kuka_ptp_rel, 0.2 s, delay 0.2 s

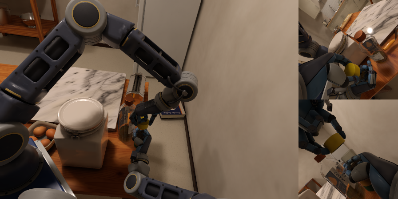R joints 44 86 42 133 -62 -63 47, 597 50 884, 12 99 9, 99 -12 0, 0, tips 19 46 85, 18 54 106, 4 27 79, -8 32 84. L joints 14 51 60 97 141 -98 15, 592 10 960, 0 -1 -100, 70 -71 0, 34, tips 14 -16 104, 20 -62 105, 6 -62 105, -9 -36 47. Torso joints 523. Camera 227 -305 1487, 58 48 -66, 72 -68 13

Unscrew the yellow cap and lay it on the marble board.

R: PTP_REL {A1 -1.76, A2 3.57, A3 -1.31, A4 1.12, A5 3.49, A6 -4.02, A7 -6.58}
L: PTP_REL {A1 3.33, A2 -3.06, A3 1.92, A4 0.01, A5 -0.74, A6 -2.62, A7 -5.41}
L: GRIP(19.0)
